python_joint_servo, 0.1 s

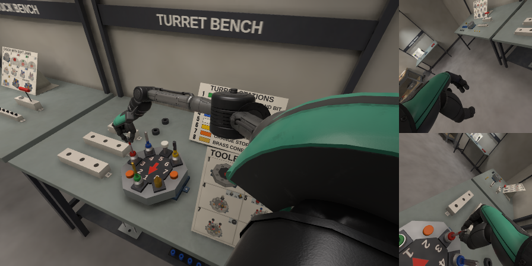R joints 66 42 -69 47 95 -49 -36, 635 -346 189, -1 -1 -100, 87 50 -1, 0, tips 15 36 124, 16 53 125, 6 46 63, -10 43 56, -22 42 51. L joints 85 87 -66 109 82 -74 23, 455 406 448, -1 0 -100, -100 -1 1, 43, tips 15 -17 125, 24 -76 125, 6 -76 125, -10 -41 66, -22 -39 59. Torso joints 426. Base. Head -51 38. Camera 56 -67 678, 49 -61 -62, -78 -63 0
right.servo_j([1.148, 0.739, -1.200, 0.824, 1.653, -0.864, -0.636])
right.gripper.move(0.000)
right.move_thumb(0.015, 0.036, 0.124)
right.move_index(0.016, 0.053, 0.125)
right.move_middle(0.006, 0.046, 0.063)
right.move_ring(-0.010, 0.043, 0.056)
right.move_little(-0.022, 0.042, 0.051)
left.servo_j([1.489, 1.523, -1.156, 1.901, 1.429, -1.295, 0.398])
left.gripper.move(0.043)
left.move_thumb(0.015, -0.017, 0.125)
left.move_index(0.024, -0.076, 0.125)
left.move_middle(0.006, -0.076, 0.125)
left.move_ring(-0.010, -0.041, 0.066)
left.move_little(-0.022, -0.039, 0.059)
torso.move(0.426)
base.move(0.000, 0.000, 0.000)
head.move(-0.894, 0.664)

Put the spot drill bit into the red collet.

right.servo_j([1.140, 0.729, -1.196, 0.807, 1.656, -0.857, -0.648])
right.move_thumb(0.017, 0.047, 0.120)
right.move_index(0.018, 0.042, 0.121)
right.move_middle(0.006, 0.045, 0.064)
right.move_little(-0.021, 0.041, 0.052)
left.move_little(-0.021, -0.039, 0.059)
